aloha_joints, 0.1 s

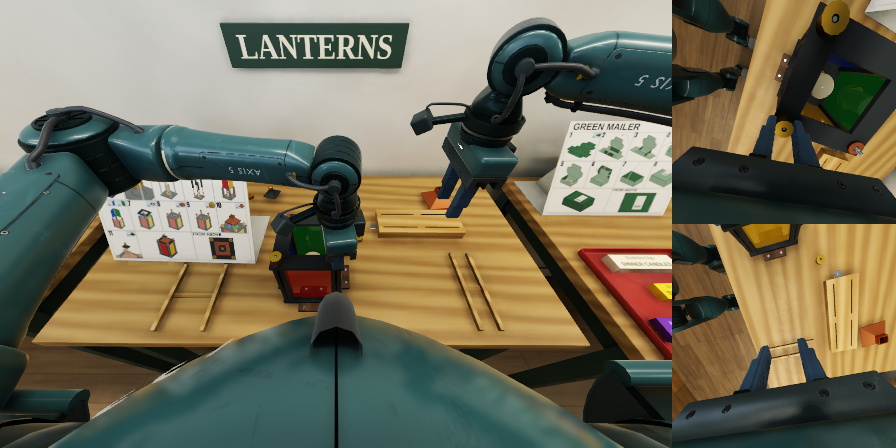R joints 112 51 -100 115 -74 91 -27, 400 -200 301, 0 0 -100, 100 0 0, 38. L joints 90 17 -93 111 -92 87 -167, 351 0 199, 1 0 -100, 99 15 1, 22. Torso joints 507. Base. Head 0 49. Camera 108 0 573, 66 0 -75, 0 -100 0
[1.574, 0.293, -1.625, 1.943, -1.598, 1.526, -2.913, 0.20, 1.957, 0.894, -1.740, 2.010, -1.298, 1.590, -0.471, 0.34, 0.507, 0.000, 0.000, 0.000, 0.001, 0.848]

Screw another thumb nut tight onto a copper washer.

[1.576, 0.294, -1.623, 1.948, -1.596, 1.527, -2.896, 0.00, 1.957, 0.894, -1.740, 2.011, -1.298, 1.590, -0.470, 0.34, 0.507, 0.000, 0.000, 0.000, 0.001, 0.847]
